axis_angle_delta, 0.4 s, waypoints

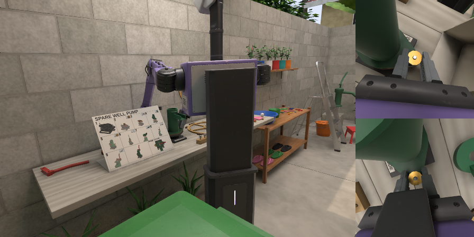R 495 114 879, -16 40 -90, 93 37 0, 29. L 419 242 881, -47 -55 -69, -76 65 0, 27. Base. Camera -929 363 1282, 96 -16 -23, -17 -98 -5

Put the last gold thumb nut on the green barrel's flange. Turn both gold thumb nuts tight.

right position: 0.0 0.0 0.2; rotation: 0.03 0.02 1.00 6.6; gripper: 4.4
left position: 0.0 -0.1 0.1; rotation: 0.00 0.01 1.00 6.8; gripper: 3.9
base: 0.0 0.0 0.1
